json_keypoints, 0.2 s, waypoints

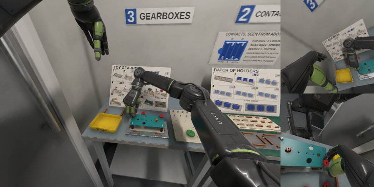R 524 -198 61, -1 -1 -100, -56 83 -1, 16, tips 15 30 124, 24 61 125, 6 62 125, -10 43 56, -22 42 51. L 515 -80 388, -1 0 -100, -94 33 1, 96, tips 15 12 123, 21 -106 124, 4 -106 125, -13 -107 122, -28 -104 102. Base. Camera 104 -40 445, 79 -37 -50, -42 -91 0
{"right": {"points": [524.8, -196.5, 180.9, 533.8, -213.3, 61.1, 513.5, -183.0, 60.8], "thumb": [14.7, 30.3, 124.0], "index": [24.0, 61.2, 125.0], "middle": [5.8, 62.3, 124.8], "ring": [-10.0, 43.2, 55.6], "little": [-21.7, 41.6, 50.9]}, "left": {"points": [516.0, -80.3, 507.7, 460.8, -60.3, 388.0, 570.1, -99.2, 387.3], "thumb": [15.1, 12.0, 123.1], "index": [21.1, -105.6, 124.2], "middle": [4.0, -106.2, 125.3], "ring": [-12.5, -106.9, 121.5], "little": [-28.1, -104.4, 102.2]}, "base": [0.0, 0.0, 0.000]}

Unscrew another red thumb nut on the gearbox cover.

{"right": {"points": [526.0, -194.8, 179.3, 527.9, -208.2, 59.5, 519.7, -186.3, 59.2], "thumb": [14.7, 30.7, 124.0], "index": [24.0, 61.7, 125.0], "middle": [5.8, 62.4, 124.9], "ring": [-10.3, 42.7, 55.8], "little": [-21.3, 41.6, 50.9]}, "left": {"points": [516.1, -80.1, 507.7, 460.8, -60.2, 388.0, 570.1, -99.0, 387.3]}, "base": [-0.1, 0.0, 0.000]}
